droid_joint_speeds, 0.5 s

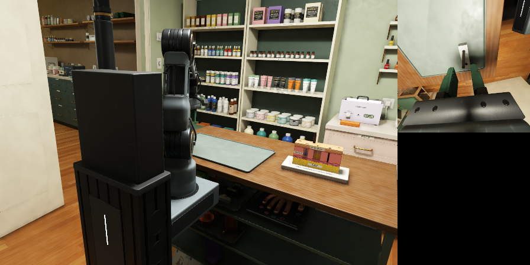R joints -29 5 113 1 61 120, 389 210 147, 1 0 -100, -100 3 -1, 29. Torso joints 430. Base. Camera -559 -492 432, 79 54 -28, 57 -82 3

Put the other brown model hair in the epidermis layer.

[0.00, 0.03, 0.03, 0.01, -0.05, 0.01, 0.69, 0.000, 0.000, 0.000, 0.000]
